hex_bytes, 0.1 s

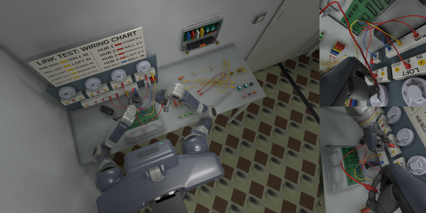R -9 1156 456, 16 98 -7, -89 17 42, 0, tips 18 35 106, 19 56 108, 7 45 63, -10 43 56, -22 42 51. L -209 1173 539, -15 2 99, -39 -92 -3, 0, tips 15 -37 125, 16 -54 126, 7 -45 64, -10 -43 56, -22 -42 51. Base. Camera 1474, -3 93 36, 100 3 0

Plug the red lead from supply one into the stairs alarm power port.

81F85D825800800800FF48008008008008008008008008008008008008008008009347D57CE8008666F5FEB800800800800800800800800800800800800800800800800800800
